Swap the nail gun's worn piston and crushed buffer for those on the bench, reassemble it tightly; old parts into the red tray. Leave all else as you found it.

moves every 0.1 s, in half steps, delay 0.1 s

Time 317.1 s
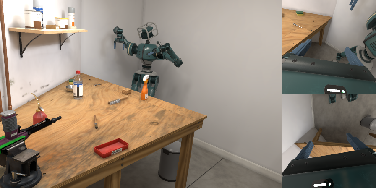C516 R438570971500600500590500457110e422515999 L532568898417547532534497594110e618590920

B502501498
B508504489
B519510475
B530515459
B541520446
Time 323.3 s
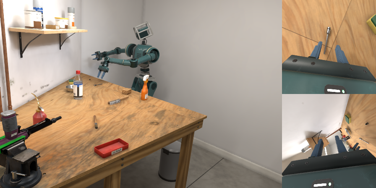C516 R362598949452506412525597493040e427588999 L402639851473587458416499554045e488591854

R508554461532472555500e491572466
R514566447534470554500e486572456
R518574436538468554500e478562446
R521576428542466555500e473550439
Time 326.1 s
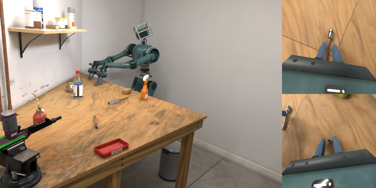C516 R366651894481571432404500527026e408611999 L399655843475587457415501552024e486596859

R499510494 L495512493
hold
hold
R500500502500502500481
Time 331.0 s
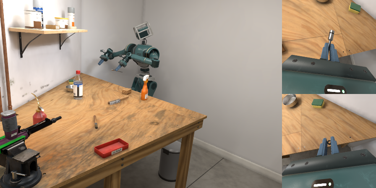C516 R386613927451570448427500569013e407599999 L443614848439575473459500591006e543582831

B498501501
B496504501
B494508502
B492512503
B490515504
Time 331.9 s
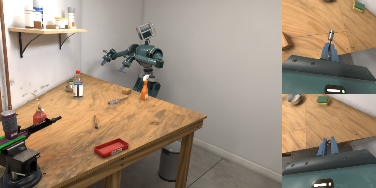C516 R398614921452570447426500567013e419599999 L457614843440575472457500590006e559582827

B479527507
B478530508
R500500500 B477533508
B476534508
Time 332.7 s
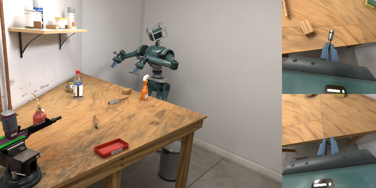C516 R433613905454570445423500564013e450599999 L495614830441575469453500588006e599582819

B471539510
B471539509
B471540509
B471540510
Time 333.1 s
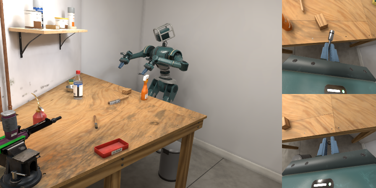C516 R455614897456570444421500562013e469599997 L519614823442575467451500587006e623582815

B471539510
B472538509
B473537509
B474536509
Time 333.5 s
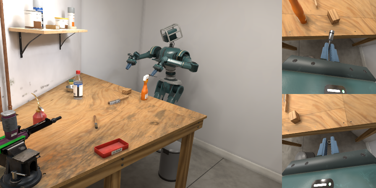C516 R476613888458570442420500559013e487599989 L543614817443575465448500586006e647582812

B475534508
B476533508
B477531507
B479528507
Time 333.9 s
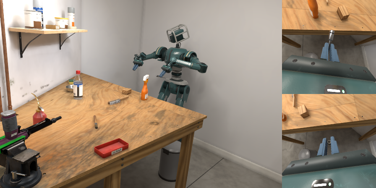C516 R498613881459570441418500557013e503599983 L566614811444575464446500584006e667582809

B481526506
B483523506
B485521505
B487518504
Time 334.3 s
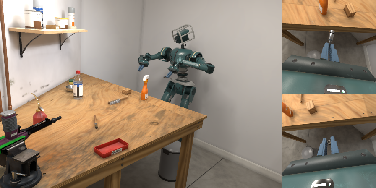C516 R511613877460570440417500556013e515599979 L581614808445575463444500583006e682582808

B490515503
B492511503
B494508503
B496505502
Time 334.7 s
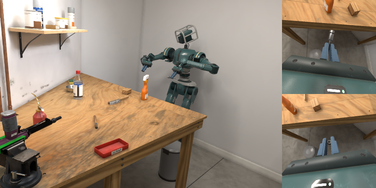C516 R517613875461570440417500555013e521599977 L588614807445575463444500583006e690582807

hold
B500502500
B500504500
B500507500
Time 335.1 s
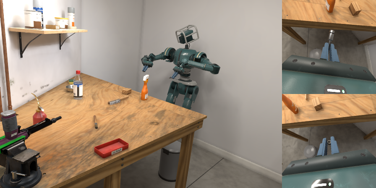C516 R519614874461570440416500555013e522599976 L589614806445575462443500582006e691582807

B500510500
B500512500
B499515500
B499517500
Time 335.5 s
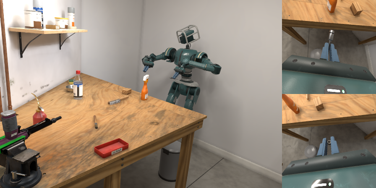C516 R522614871461570440416500555013e526599973 L593614803445575462443500582007e694582803

B500520500
B500522500
B500525500
B500526501
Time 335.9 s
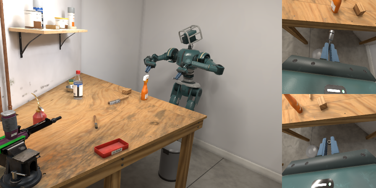C516 R528614865461570440416500555013e532599966 L599614797445575462443500582007e701582797

B500528501
B500530501
B500533500
B500534500
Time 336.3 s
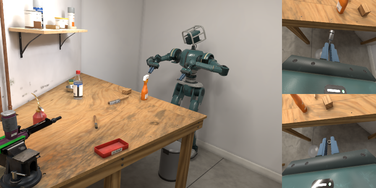C516 R539614855461570440416500555013e542599957 L609614787445575462443500582007e711582788

B500535500
B500536501
B500538501
B500539501
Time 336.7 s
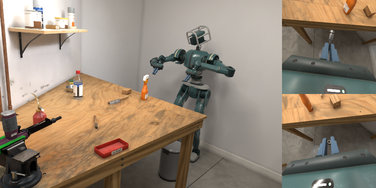C516 R550613844461570440416500555013e553599946 L621614776445575462443500582007e722582777

B500540500
B500540500
B500540500
B500540501
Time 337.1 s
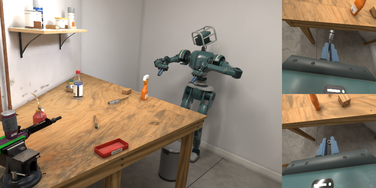C516 R561613833461570440416500554013e565599934 L631614766445575462443500582007e734582765

B499540501
B499540501
B500541500
B500540500
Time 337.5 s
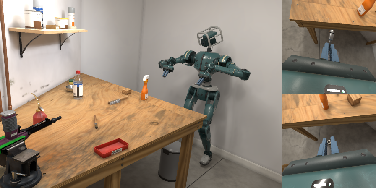C516 R574613821461570440416500554013e578599922 L644614754445575462443500582007e747582754

B500539501
B500538501
B500537500
B500535500
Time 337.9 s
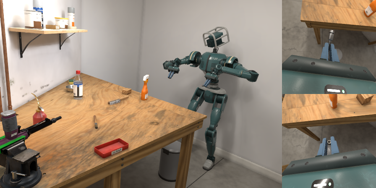C516 R586613809461570440416500554013e589599910 L657614742445575462443500582007e759582742

B500534501
B500532501
B500530500
B500529500
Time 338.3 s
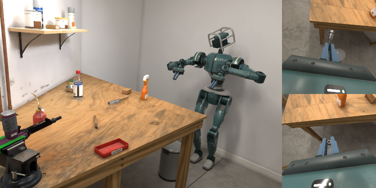C516 R596613799461570440416500554013e599599900 L667614732445575462443500582007e770582733

B500527500
B500525501
B500522501
B500520500
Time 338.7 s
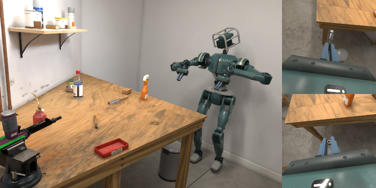C516 R605613790461570440416500554013e607599893 L676614723445575462443500582007e778582725

B500517500
B500515500
B500513500
B500510500
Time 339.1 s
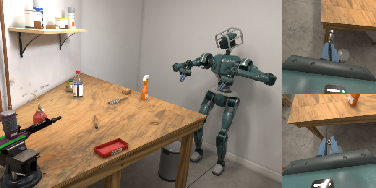C516 R610613786461570440416500554013e612599888 L681614719445575462443500582007e783582721

B500507500
B500504500
hold
B501501500
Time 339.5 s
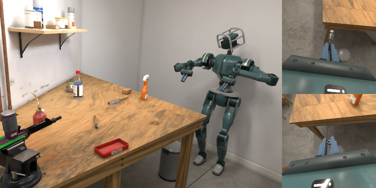C516 R612613784461570440416500554013e613599887 L683614717445575462443500582007e784582719

B502503500
B504507499
B506510498
B508512498
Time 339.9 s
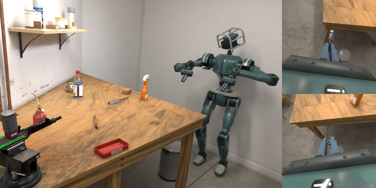C516 R612613782461570440416500554013e614599884 L683614715445575462443500582007e784582716

B510514497
B512516497
B513518496
B515520496
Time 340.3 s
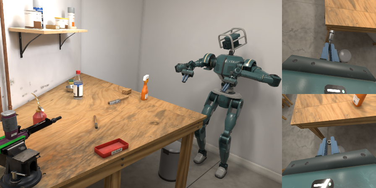C516 R613613775461570440416500555013e616599877 L683614707445575462444500583007e785582708

B516523495
B518525495
B519527495
B520529495
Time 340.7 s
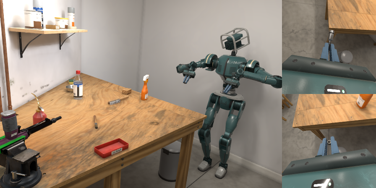C516 R614613766460570440417500556013e619599866 L684614697445575463445500583007e785582694

B521530494
B523532493
B524533493
B525535493
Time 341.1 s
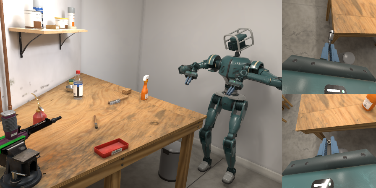C516 R616613752459570441418500558013e623599852 L684614682444575464446500584007e785582677

B526536493
B527537493
B527538493
B528539492
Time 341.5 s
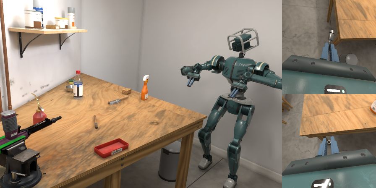C516 R617613736458570442419500559013e626599835 L684614664443575465448500585007e785582657

B529540492
B529540492
B529540492
B529541492
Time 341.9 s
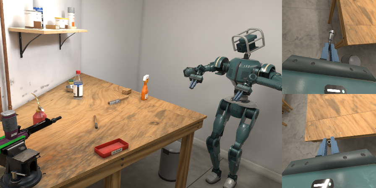C516 R619614718456570443421500561013e630599817 L683614644442575467450500587007e785582635

B529541492
B529541492
B529540492
B528539492
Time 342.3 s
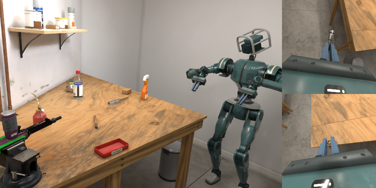C516 R620613699455570444422500563013e633599799 L683614625442575468452500588007e784582613

B528539492
B527538492
B527537493
B526536493
